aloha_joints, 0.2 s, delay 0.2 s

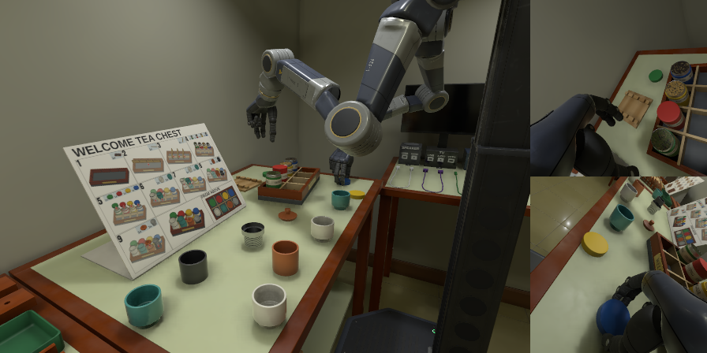R joints 93 38 -124 89 73 -54 -78, 311 -164 16, 0 0 -100, 13 99 0, 46, tips 15 17 124, 24 78 126, 6 78 125, -10 40 62, -21 39 56. L joints 44 31 -60 102 35 -79 -7, 493 122 223, 0 0 -100, -83 56 0, 67, tips 15 -6 125, 24 -87 125, 6 -88 126, -10 -41 66, -21 -39 59. Torso joints 746. Base. Camera 47 896 368, 48 -82 -30, -87 -50 -3
[0.760, 0.542, -1.042, 1.785, 0.606, -1.381, -0.130, 0.70, 0.015, -0.006, 0.125, 0.024, -0.087, 0.125, 0.006, -0.088, 0.126, -0.010, -0.041, 0.066, -0.021, -0.039, 0.059, 1.632, 0.666, -2.164, 1.548, 1.267, -0.949, -1.367, 0.48, 0.015, 0.017, 0.124, 0.024, 0.078, 0.126, 0.006, 0.078, 0.125, -0.010, 0.040, 0.062, -0.021, 0.039, 0.056, 0.746, 0.000, 0.000, 0.000]

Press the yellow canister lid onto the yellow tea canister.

[0.771, 0.544, -1.043, 1.810, 0.633, -1.406, -0.155, 0.70, 0.015, -0.006, 0.125, 0.024, -0.087, 0.125, 0.006, -0.088, 0.126, -0.010, -0.040, 0.065, -0.021, -0.039, 0.058, 1.631, 0.680, -2.157, 1.581, 1.262, -0.963, -1.339, 0.32, 0.019, 0.059, 0.110, 0.022, 0.055, 0.121, 0.006, 0.055, 0.118, -0.010, 0.041, 0.058, -0.021, 0.039, 0.053, 0.746, 0.000, 0.000, 0.000]
